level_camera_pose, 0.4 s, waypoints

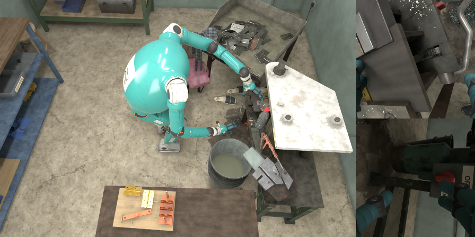R 389 1767 982, 84 43 33, 40 -90 15, 60, tips 0 -39 145, 12 38 146, -12 38 147. L 518 1558 1133, 41 88 -24, -76 48 44, 126, tips 0 75 145, 12 -74 147, -12 -74 147. Base. Camera 2167, -2 85 52, 100 2 0
R597942496584543533540410515060t500500500i500500500m500500500 L629890533541588476424548544126t500500500i500500500m500500500 B500500500

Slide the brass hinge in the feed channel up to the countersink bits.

R597942495584543533540410516061 L630890533541588476424548544126i500502500
